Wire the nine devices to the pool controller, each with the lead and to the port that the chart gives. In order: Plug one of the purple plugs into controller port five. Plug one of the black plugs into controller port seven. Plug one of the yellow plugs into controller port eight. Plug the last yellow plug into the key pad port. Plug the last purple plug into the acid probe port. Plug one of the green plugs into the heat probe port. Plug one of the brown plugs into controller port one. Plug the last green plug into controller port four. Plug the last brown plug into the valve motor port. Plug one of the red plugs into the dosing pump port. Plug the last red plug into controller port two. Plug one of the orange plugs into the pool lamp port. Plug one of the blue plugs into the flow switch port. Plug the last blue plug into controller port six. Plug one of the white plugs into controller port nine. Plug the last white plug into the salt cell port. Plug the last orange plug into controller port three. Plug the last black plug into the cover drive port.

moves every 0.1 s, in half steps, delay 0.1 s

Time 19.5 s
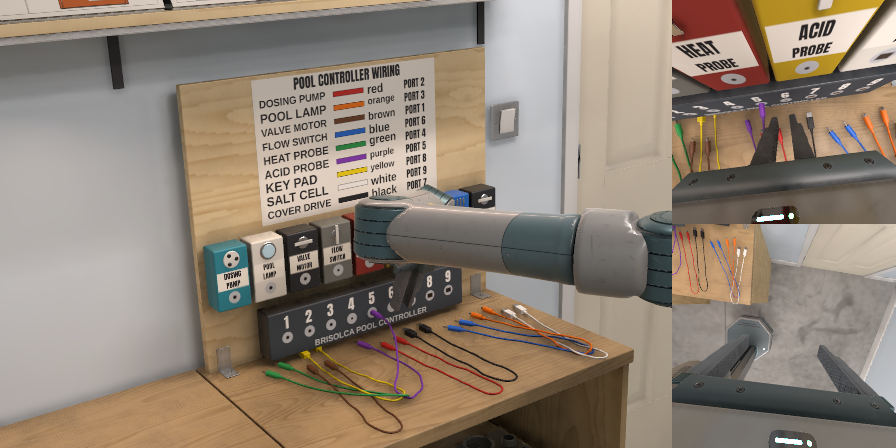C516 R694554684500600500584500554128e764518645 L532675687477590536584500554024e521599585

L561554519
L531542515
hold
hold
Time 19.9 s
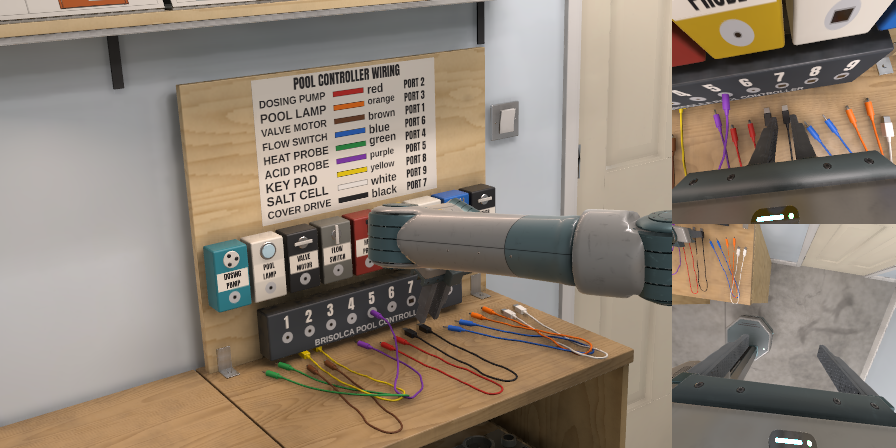C516 R695554684500600500584500554128e764518645 L542683691477591536585500553024e525604590

hold
hold
L497512503
L494524508500498500500
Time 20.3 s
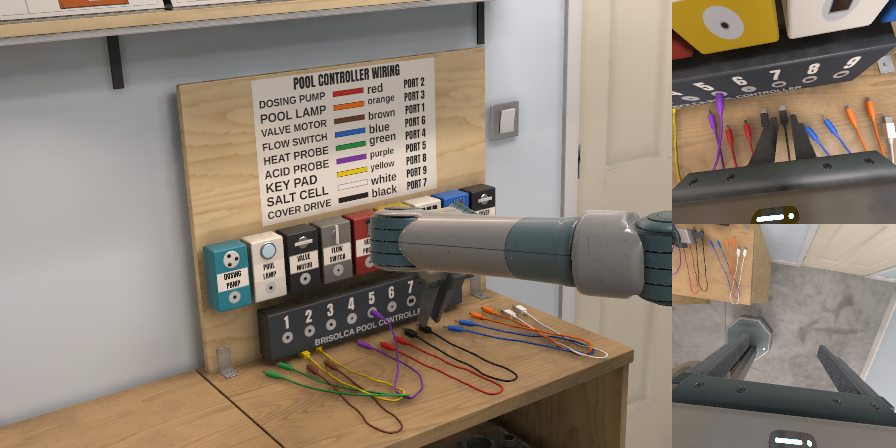C516 R694554684500600500584500554128e764518645 L542684691477591536585500553024e525604590

L492530510
L494526510
L495516505
hold
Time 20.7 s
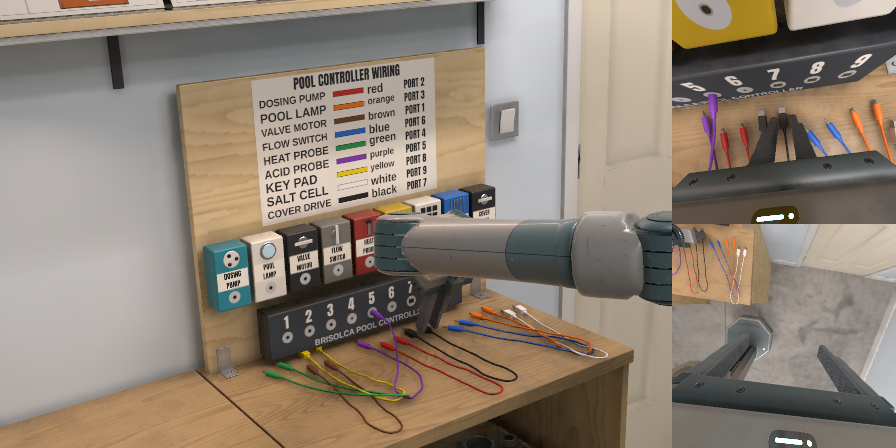C516 R694554684500600500584500554128e764518645 L541689693477591535584500554024e527607592

hold
hold
L499498496500500500476
hold
hold
